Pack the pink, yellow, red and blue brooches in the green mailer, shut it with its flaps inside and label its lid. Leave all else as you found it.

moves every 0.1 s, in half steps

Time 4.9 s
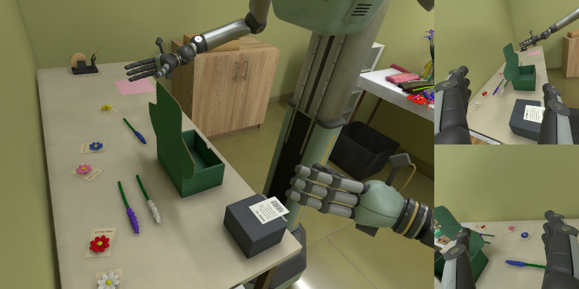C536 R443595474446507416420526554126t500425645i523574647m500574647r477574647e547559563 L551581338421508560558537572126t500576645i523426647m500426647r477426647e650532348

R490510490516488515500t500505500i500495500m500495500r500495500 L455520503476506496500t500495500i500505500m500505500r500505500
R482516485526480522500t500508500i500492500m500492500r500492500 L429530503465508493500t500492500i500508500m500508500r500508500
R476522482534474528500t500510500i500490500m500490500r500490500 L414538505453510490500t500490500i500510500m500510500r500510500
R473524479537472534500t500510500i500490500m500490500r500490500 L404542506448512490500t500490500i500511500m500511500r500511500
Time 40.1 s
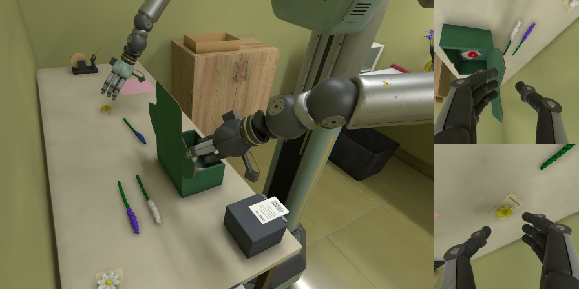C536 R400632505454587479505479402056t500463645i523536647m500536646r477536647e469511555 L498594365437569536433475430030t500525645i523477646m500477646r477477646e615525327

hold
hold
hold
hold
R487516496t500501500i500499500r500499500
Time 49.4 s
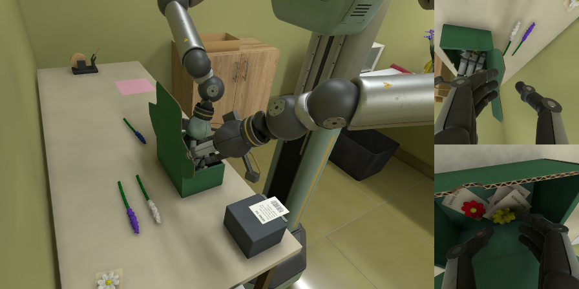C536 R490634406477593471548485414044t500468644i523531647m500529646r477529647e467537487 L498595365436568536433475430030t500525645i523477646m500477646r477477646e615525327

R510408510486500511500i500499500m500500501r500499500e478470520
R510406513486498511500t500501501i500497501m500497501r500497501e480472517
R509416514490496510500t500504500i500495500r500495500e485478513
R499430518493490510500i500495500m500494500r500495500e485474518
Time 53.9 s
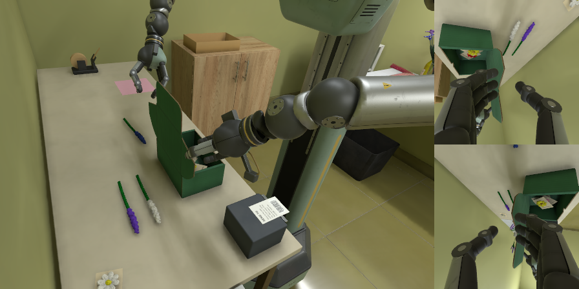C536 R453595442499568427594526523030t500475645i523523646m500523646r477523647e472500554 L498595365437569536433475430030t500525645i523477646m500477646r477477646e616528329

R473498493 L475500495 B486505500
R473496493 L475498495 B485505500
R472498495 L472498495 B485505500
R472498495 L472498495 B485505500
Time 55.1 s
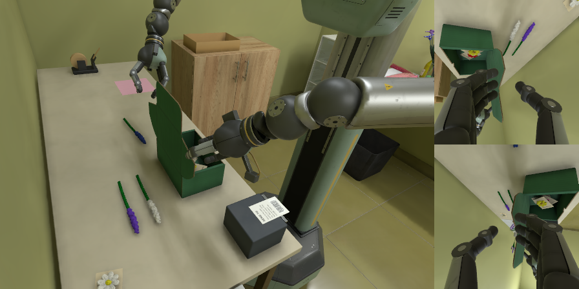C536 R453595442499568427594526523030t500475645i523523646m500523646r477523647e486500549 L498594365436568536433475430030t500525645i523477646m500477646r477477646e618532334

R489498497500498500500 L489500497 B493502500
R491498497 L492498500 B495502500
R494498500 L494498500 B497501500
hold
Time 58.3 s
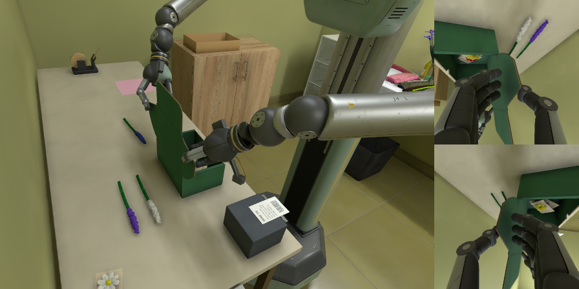C536 R459606434500568427594526524016t500483645i523517647m500517647r477516647e495527548 L493606374436568535434474430018t500518644i523482646m500483646r477482646e613540340

Rt500504500i500495500m500495500r500495500 Lt500496500i500504500m500504500r500504500
Rt500504500i500495500m500495500r500495500 Li500504500m500505500r500504500
Rt500504500i500495500m500495500r500495500 Lt500496500i500504500m500505500r500504500
Rt500504500i500495500m500495500r500495500 Lt500496500i500504500m500505500r500504500
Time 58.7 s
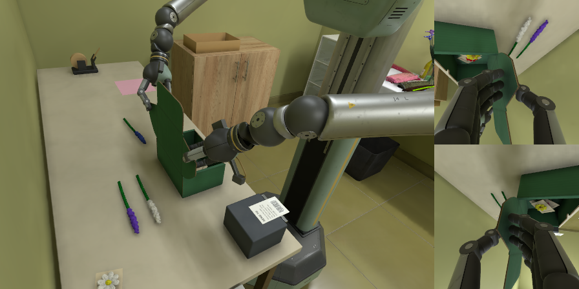C536 R459606434500568427594526524006t500488645i523511647m500511647r477510647e495527548 L493606374436568535434474430008t500514645i523487646m500488646r477487646e613540340

Rt500504500i500495500m500495500r500495500 Lt500496500i500504500m500505500r500504500
Rt500499500i500495500m500495500r500500499 Lt500501500i500504500m500505500r500504500
Rt500501500i500499500m500499500r500498499 Li500505500m500505500r500504500
Rt500506497i500498498m500498498r500496498 Li500505500m500501500r500504500
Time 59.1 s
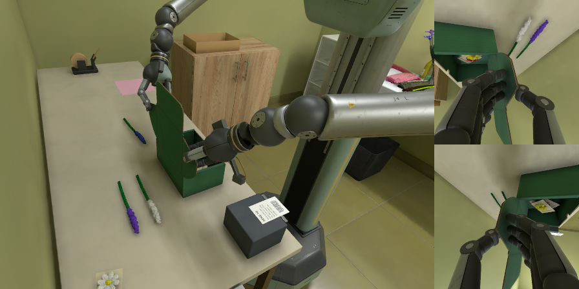C536 R459606434500568427594526524003t500487645i523508647m500508647r477509647e495527548 L494606374436568535434474430004t500514645i523492646m500493647r477492646e613540340

Rt500512495i500497498m500496498r500493498 L503500500i500505500m500499500r500504500
Rt500514493i500495497m500494497r500493497 Lt500496499i500500499m500502499r500500499
Rt500513494i500495498 L504498499t500491497i500502498m500505498r500502498
Rt500512495 Lt500487495i500504498m500508497r500504498
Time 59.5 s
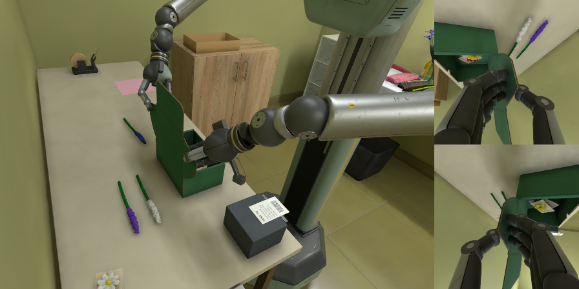C536 R459606434500568427594526524000t500490644i523508646m500508646r477507646e495527548 L494606374436568535434474430001t500513644i523494646m500494646r477493646e613540340

Li500505498r500505498
Rr500493498 Li500506498r500506498
Ri500494498 L503498500500498500500m500508497
R504498501501506499500 L504498501501494499500
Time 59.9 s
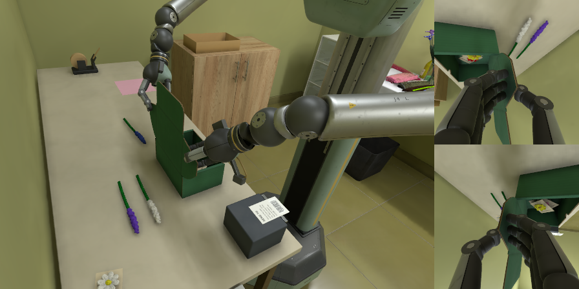C536 R459606434500568427594526524000t500490645i523508646m500508646r477508647e495527548 L494606374436569534435475429000t500512644i523494646m500494646r477494646e613540340

R509498503503514497500 L507498504504488496500t500489495r500505498
R513496504503520494500 L510498507504480493500
R517498506504526490500 L513496510506474491500
R520498506504532487500 L514496514510470490500
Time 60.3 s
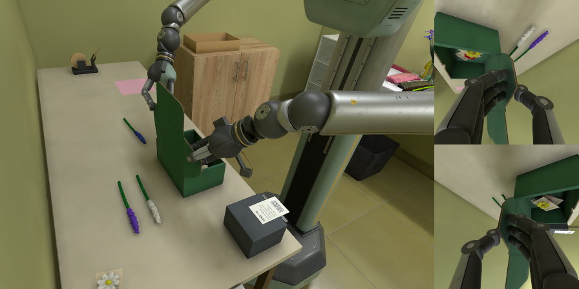C536 R461606434493570429597520511000t500490645i523507646m500508646r477508647e496528550 L495606375435571528444480420000t500512644i523495646m500495646r477494646e615541340

R520498503503534486500 L513498515513466490500
R520498500501534484500 L510498515513466490500
R521498498500534483500 L510498518513466493500i500502499
R523498497498534484500i500497499r500492496 L509498520514466494500
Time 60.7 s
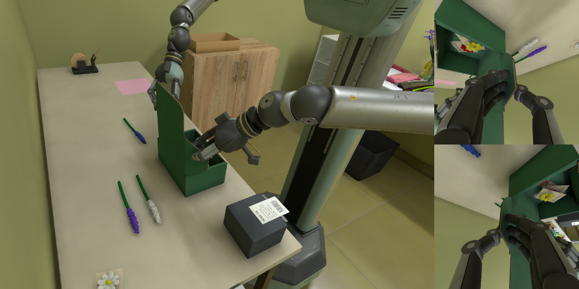C536 R465605435483573434598507482000t500490645i523506646m500507646r477508647e499530552 L498606378434573517468493405000t500512644i523496645m500495646r477493646e617544342

R521500496497534486500 L506498520514466494500
R521500493497534486500 L504498521514466497500
R520500491496534484500 L503498523516466498500
R520500489493534484500 L502500521516466498500
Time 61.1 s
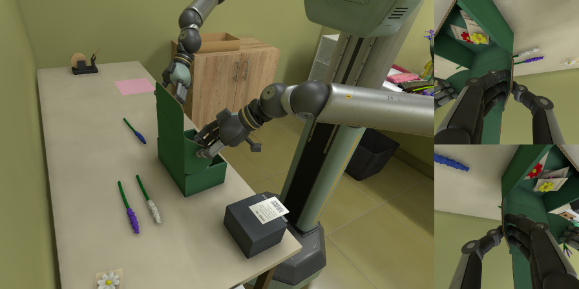C536 R468605434475574437592497460000t500491644i523506646m500507646r477508647e500533552 L499606381433573509490503401000t500511644i523496645m500495646r477493646e619549346

R520500489490534487500 L497498520514466500500
R520500489490536487500 L497498523516466501500
R518500487489536489500 L497498523516466504500
R515498484489534492500t500509496i500496498r500490496 L497500520514466506500
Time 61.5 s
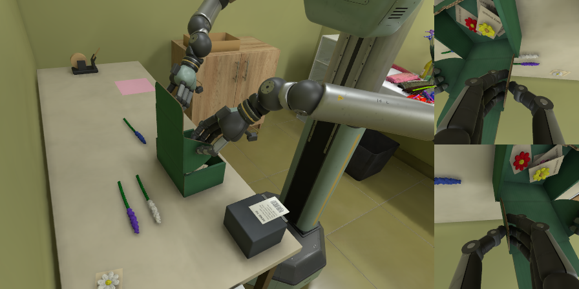C536 R471605432465572440577485438000t500491644i523507646m500507646r477508647e503537551 L498606385431572499516514402000t500511643i523496645m500495646r477493646e619555351

R514498486489532492500 L496498518514468506500
R513500487490528493500 L496498516511472506500t500491497m500508496r500507497
R513502490489522497500 L496500516509478508500
R516504496487514504500 L503502514502486513500
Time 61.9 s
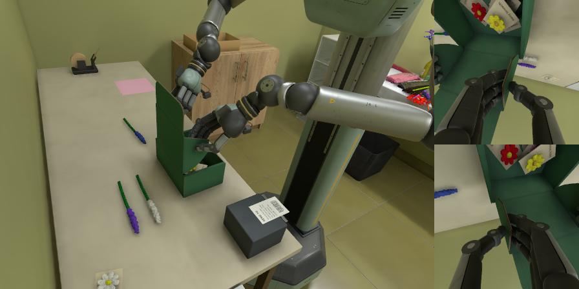C536 R473606429456569443561476424000t500492644i523507646m500507646r477508647e506543549 L497606388429570490535524410000t500510644i523495646m500495646r477493646e619559356

R520508503487506513500 L513508515494492517500
R527514510486502520500 L523514517489498523500
R530520515486500526500 L528520517486500526500
R531526517485502530500 L531526517483498528500e506516520
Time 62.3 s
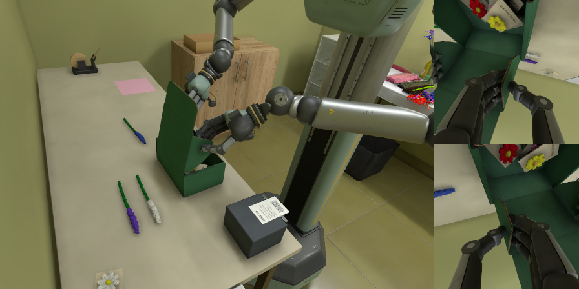C536 R478609431445555437562477425000t500492644i523508647m500508646r477507647e512547552 L501609392418555483534523409000t500510644i523495646m500495647r477493646e622560356

R530530518485502533500 L530530515479496530500e503526534
R526532517489500534500 L528530511476500527500
R521530515493496533500 L526530508476502521500
R516528513496496530500 L520528506476504519500
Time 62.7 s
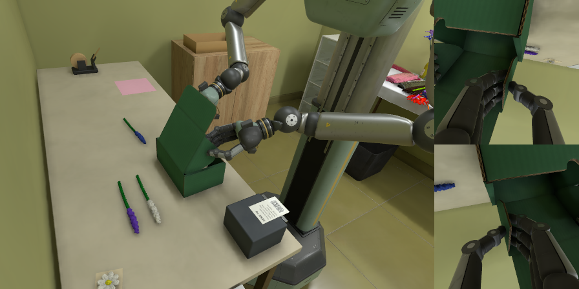C536 R483614435434535433567487427000t500492644i523508647m500508646r477507646e521556551 L506615394410535476530513406000t500510644i523495646m500494647r477493646e623565363

R513526510499496527500 L518526504477504514500
R511522508503498523500 L516522501480500509500
R509516506504500516500 L511516500484498504500
R503508503503500508500 L507510499490500501500t500493497i500505498m500510495r500507497
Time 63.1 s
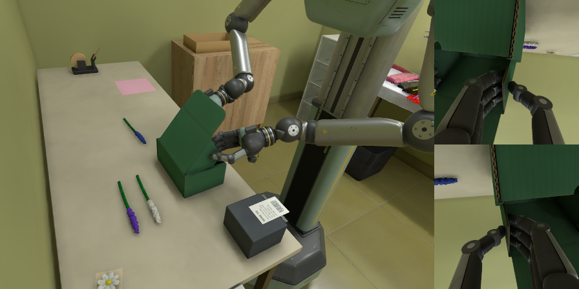C536 R484618436430526433569497427000t500491644i523508647m500507646r477507646e525561548 L508618395407526472529503404000t500510644i523493646m500494647r477494646e624568369

R501504501 L504504499
Rt500508496i500494497
hold
Lt500495498i500504498m500507497r500504499
L504502496t500499500i500501500m500502500r500501500
Lt500501500i500499500m500499500r500499500
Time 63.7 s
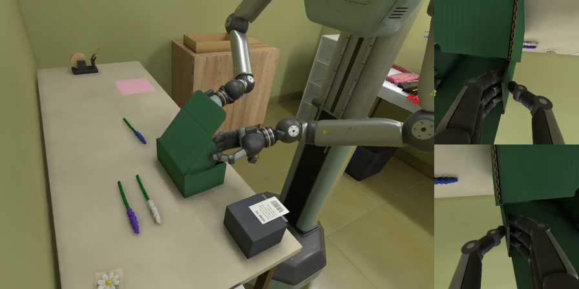C536 R484618436430525433569497427000t500491644i523507646m500507646r477507646e526561547 L508618395407526472529503404000t500510644i523492647m500493647r477493646e624568369

L506502497
L506502497t500501500i500499499m500500499r500500499
L507500499t500502500m500500499r500500499
L507498501t500504500i500497499m500497499r500497499
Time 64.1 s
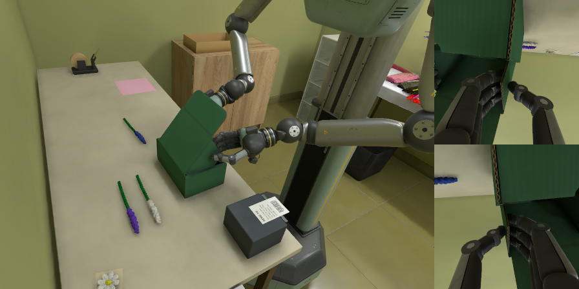C536 R484618436430525433569497427000t500491644i523507646m500507646r477507646e526561547 L509618395408526472529502404003t500512644i523490647m500491647r477491646e624568369

L509498503t500508501i500491500m500490499r500491500
L516496507t500512501i500486500m500485499r500486501
L530490518t500514501i500487500m500486500r500486501
L544482529t500503500i500499500m500499500r500499500
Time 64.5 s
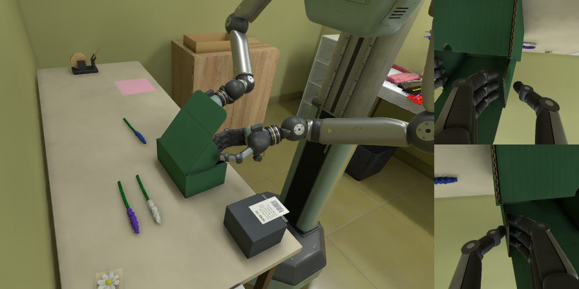C536 R484618436430525433569497427000t500491644i523507646m500507646r477507646e526561547 L514617397408526473529502404028t500523645i523478646m500477646r477478646e626568369

L558476538501498501500t500503500i500501500m500501500r500501500e527504507
L563474542504496501500t500502500i500499500m500499500r500499500e528504511
L551468542513494504500t500502500m500497500e537508522
L534464537524490507500t500501500i500498500m500498500e543512534
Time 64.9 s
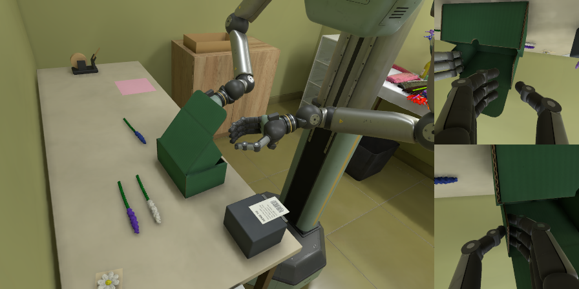C536 R484618436430525433569497427000t500491644i523507646m500507646r477507646e526561547 L525611406408527472532510406030t500525645i523477647m500477646r477478646e633569372

L520458537537486508500i500499500r500499500e541516544
L510452532545482508500e534516548
L500452528550480510500e520514545
L493452527552480512500e512514545
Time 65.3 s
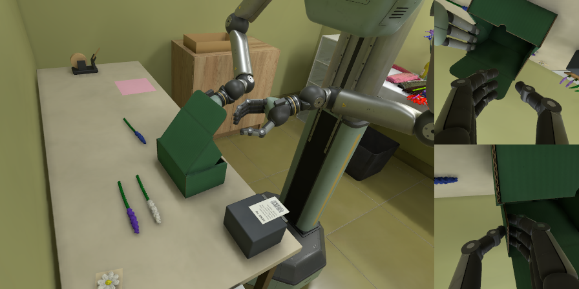C536 R484618436430525433569497427000t500491644i523507646m500507646r477506646e526561547 L527601413410531470542544420030t500525645i523477647m500477646r477477647e641573382

L490456524552480512500e516516555
L487458521552480510500e510514555
L485460518552480510500e495512545
L482462516552480510500e485510538
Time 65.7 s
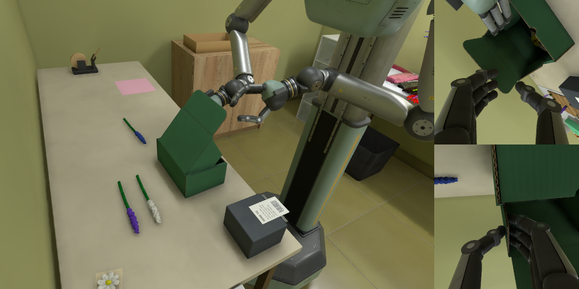C536 R484618436430525433569497427000t500491644i523507646m500507646r477506646e526561547 L523592418412537470548574452030t500525645i523477647m500477646r477477646e642576393

L480466514554480508500e482510535
Rt500508497i500494497m500494497r500492496 L477466514554480508500e478510534
L476470513554482508500
L473474510554482508500
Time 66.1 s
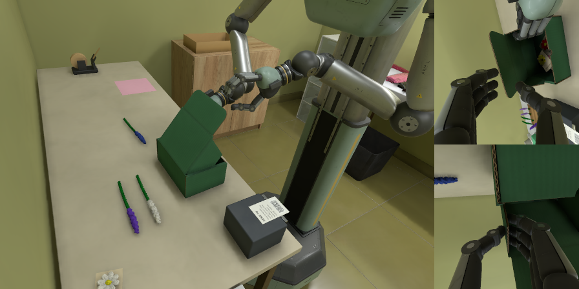C536 R484618436430525433569497427000t500491644i523507646m500507646r477506646e526561547 L518586421414544474547588494030t500525645i523477647m500477646r477477647e638578400

L472480509552482507500
L472482509550482507500
L476486504544486507500
L480492503534490505500
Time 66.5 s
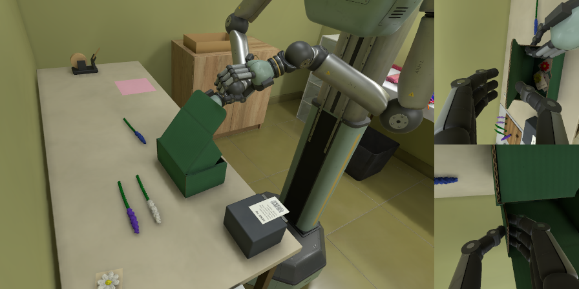C536 R484618436430525433569497427000t500491644i523507646m500507646r477506646e526561547 L512583423415548480541586531030t500525645i523477647m500477646r477477647e633579405

L490496501523494503500
L497496500513496501500
hold
hold
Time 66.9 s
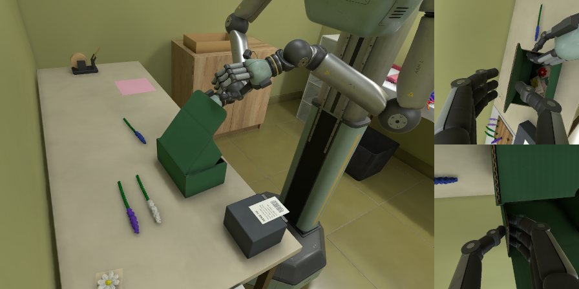C536 R484618436430526433569497427000t500491644i523507646m500507646r477506646e526561547 L510582423415549482540583539030t500525645i523477647m500477646r477477647e632579405

L490518493t500499500i500501500
Rt500509496i500493497r500491496 L477536486t500496500i500504500m500504500r500504500
Rt500510496m500494497 L474540483500498500500t500495500i500505500m500505500r500505500
L479534485t500495500i500505500e489498477
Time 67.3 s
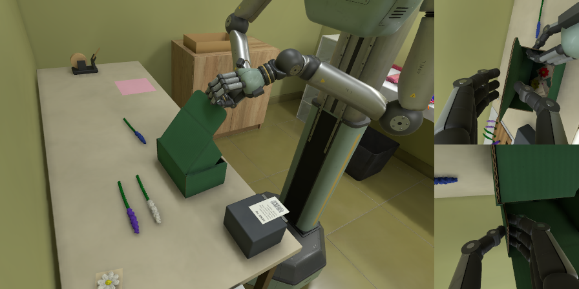C536 R484618436430526433569497427000t500491644i523507646m500507646r477506646e526561547 L506589420415549481539583539023t500521645i523481647m500481646r477480647e631579402

L489518492t500495500i500505500m500505500r500505500
Lt500495500i500505500m500505500r500505500
Lt500495500i500505500m500505500r500505500
Lt500495500i500505500m500505500r500505500
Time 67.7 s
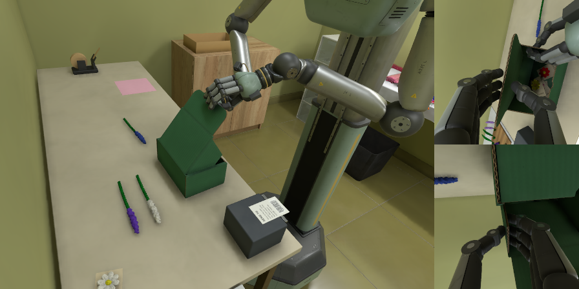C536 R484618436430526433569497427000t500491644i523507646m500507646r477506646e526561547 L504591419415549481539583539014t500517645i523485647m500485647r477485647e630578400

L503500500t500495500i500505500m500505500r500505500
Lt500495500i500505500m500505500r500505500
Rt500507497i500494497m500495498r500493497 Lt500495500i500505500m500505500r500505500
Rt500502499i500498499m500498499r500498499 Lt500495500i500505500m500505500r500505500
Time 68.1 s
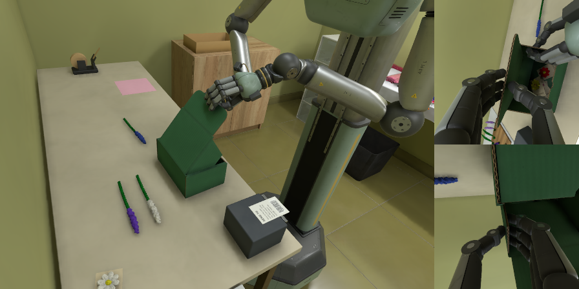C536 R484618436430526433569497427000t500491644i523507646m500507646r477506646e526561547 L505591419415549481539583539002t500511645i523491647m500491647r477490647e630578399

R500502503t500499500i500501500m500501500r500501500 Lt500495500i500505500m500505500r500506500
R500500503 Lt500497499i500501499m500501499r500502499
R501500504t500499500i500501500m500501500 Lt500492496i500504498m500504498r500504498
Rt500499500i500501500r500501500 Lt500487493i500506496m500506496r500506496
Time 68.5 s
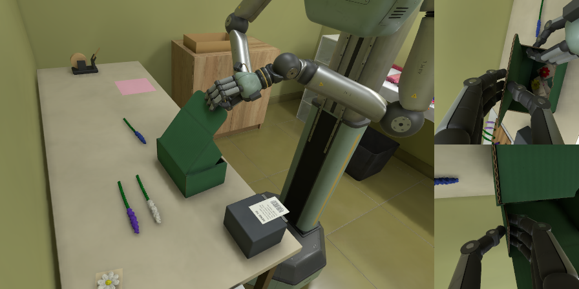C536 R484618437430526433569497427002t500489644i523509647m500509646r477509646e526561548 L505591419415550481540583539000t500509645i523493647m500492647r477492647e630578399

R504498504t500497500i500503500m500503500r500502500 Lt500486492i500508496m500508496r500508496
R507496504t500493500i500508499m500508499r500508499 Lt500486493i500508497m500508497
R513494507t500489501i500511500m500513500r500513500 Lr500509496
R528490514t500487500i500512500m500513500r500514500 L503498500r500509497
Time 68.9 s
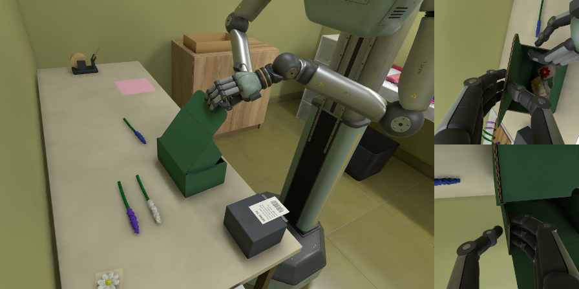C536 R486617438430526433569498427018t500482645i523517646m500518646r477517646e526560549 L504591419415550481540583539000t500508644i523493646m500493646r477492646e630578399

R543484525t500489501i500510501m500510501r500510501
R550482529t500493500i500506500e510494524
R544482529t500498500i500501500m500501500r500500501e507492521
R528488522501500501500t500499500i500501500r500500501
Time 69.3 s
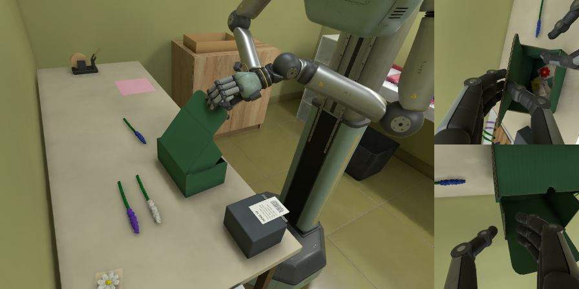C536 R496614445430526433569498428033t500474645i523524647m500524647r477524647e528559554 L505591419415550481540583539000t500509644i523493647m500493646r477492647e630578400

R506494517501498501500i500499500r500499500
R478496520507492501500i500499500
R452496526510486501500i500499500r500500499
R428494533514480503500i500501500
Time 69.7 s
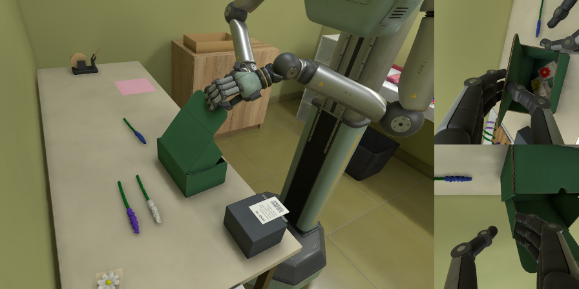C536 R489614450435529430574503433032t500474645i523523647m500524646r477523646e524552559 L505591419415549481540583539000t500509644i523493647m500493646r477492647e630578400

R413494537518476501500i500501500
R420494533517478500500
R432496523514482500500
R442496499514482500500
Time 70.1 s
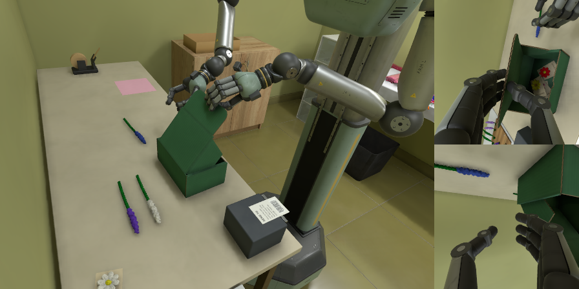C536 R472613456447538424584510446032t500474645i523524647m500524646r477524646e515537566 L504591420415550481540583539000t500509644i523493647m500493646r477492647e630578400

R440496478516482501500
R428496459517478503500
R413498448518474501500e449482455
R408496443523472500500
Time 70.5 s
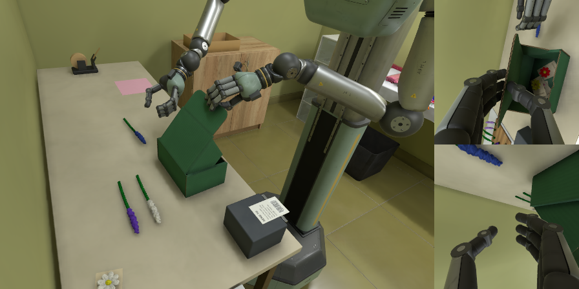C536 R454613446460547422592518464032t500474645i523524647m500524646r477524646e506532561 L504591420415549481540583539000t500509644i523493646m500493646r477492647e630579400

R413498440524472501500
R418498438521474501500
R423498438521474501500
R443498449520478500500
